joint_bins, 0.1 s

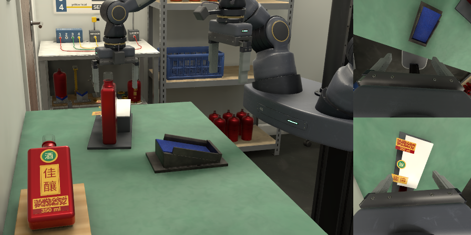R joints 2 43 -9 73 -16 62 93, 568 -304 948, 0 -1 -100, -100 8 0, 110. L joints -26 26 -2 96 -19 68 33, 437 87 1058, 0 0 -100, 0 -100 0, 110. Torso joints 540. Base. Camera 1059 929 1291, -47 -82 -32, -87 49 2

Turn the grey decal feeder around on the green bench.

128 129 128 129 128 126 128 255 128 128 128 128 128 128 128 255 128 128 128 128
